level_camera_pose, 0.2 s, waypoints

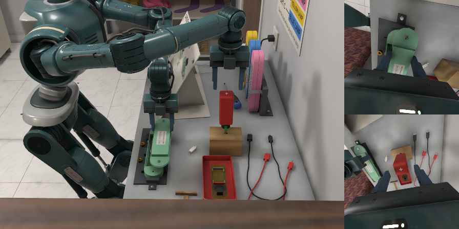R 147 604 997, 0 100 0, 100 0 -9, 65. L -60 790 1044, 0 100 0, 100 0 -4, 52. Base. Camera 1638, -2 58 82, 100 3 0
R537651499500600500600500491065 L485698511500600500600500496052 B500500500

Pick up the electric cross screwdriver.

R537659499500600500600500492065 L481700509500600499600500496042
